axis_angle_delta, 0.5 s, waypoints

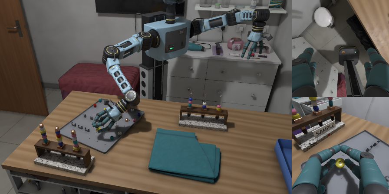R 346 -750 926, -20 -84 -50, -98 22 2, 0, tips 19 -6 131, 19 7 130, -19 17 131, -19 -19 131. L 561 184 1140, 0 0 -100, 0 -100 0, 112, tips 19 66 131, 19 -66 131, -19 -66 131, -19 66 131. Base. Camera 1225 -1138 1657, -67 53 -52, 62 78 0

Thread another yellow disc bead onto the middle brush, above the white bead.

right position: 7.4 14.8 5.3; rotation: 0.34 -0.03 0.94 19.3; thumb: 0.0 0.2 -0.1; index: 0.0 -0.3 -0.1; middle: 0.0 -0.6 -0.2; ring: 0.0 0.5 -0.1
left position: 0.0 0.0 0.0; rotation: -0.51 -0.86 -0.04 0.1
base: 0.0 0.0 0.0
